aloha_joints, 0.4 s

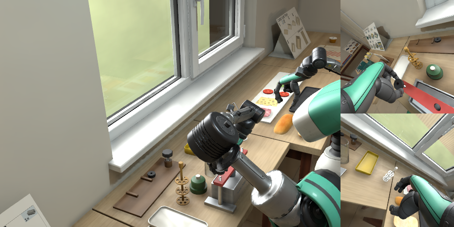R joints 152 86 -106 123 -89 88 -144, 435 -323 234, -1 1 -100, 100 1 -1, 44, tips 15 18 124, 23 76 125, 6 77 125, -10 40 66, -22 39 60. L joints 151 27 -116 119 108 -103 145, 405 122 159, 0 1 -100, -36 -93 -1, 13, tips 15 -27 124, 15 -66 125, 6 -45 62, -10 -43 56, -22 -42 51. Torso joints 187. Base. Camera -250 908 897, 66 -59 -46, -69 -72 -6
[2.629, 0.472, -2.022, 2.084, 1.890, -1.801, 2.538, 0.14, 0.015, -0.027, 0.124, 0.015, -0.066, 0.125, 0.006, -0.045, 0.062, -0.010, -0.043, 0.056, -0.022, -0.042, 0.051, 2.660, 1.510, -1.844, 2.146, -1.557, 1.544, -2.510, 0.45, 0.015, 0.018, 0.124, 0.023, 0.076, 0.125, 0.006, 0.077, 0.125, -0.010, 0.040, 0.066, -0.022, 0.039, 0.060, 0.187, 0.000, 0.000, 0.000]

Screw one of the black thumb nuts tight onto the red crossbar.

[2.615, 0.467, -2.029, 2.096, 1.878, -1.787, 2.556, 0.00, 0.017, -0.044, 0.119, 0.017, -0.051, 0.120, 0.006, -0.045, 0.062, -0.010, -0.043, 0.056, -0.021, -0.041, 0.052, 2.660, 1.510, -1.844, 2.147, -1.557, 1.544, -2.510, 0.45, 0.015, 0.018, 0.124, 0.024, 0.075, 0.125, 0.006, 0.076, 0.125, -0.010, 0.040, 0.066, -0.021, 0.039, 0.059, 0.187, 0.000, 0.000, 0.000]
